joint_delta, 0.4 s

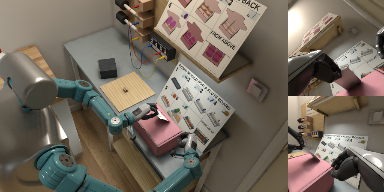R joints 50 44 -35 66 113 -51 -25, 612 -260 150, 3 71 -71, 91 27 30, 9, tips 15 35 124, 21 58 126, 4 58 125. L joints 66 -3 -86 85 -28 -88 94, 578 -97 199, 76 -6 -64, -65 -10 -76, 0, tips 15 -40 124, 20 -50 125, 4 -53 124. Torso joints 306. Base. Camera 75 -705 1204, 39 55 -74, 83 -56 2

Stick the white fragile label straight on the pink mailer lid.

R500499499503498503503499t500500500i500500500m500500500 L473504491516501484501500t502492497i499508497m500503498
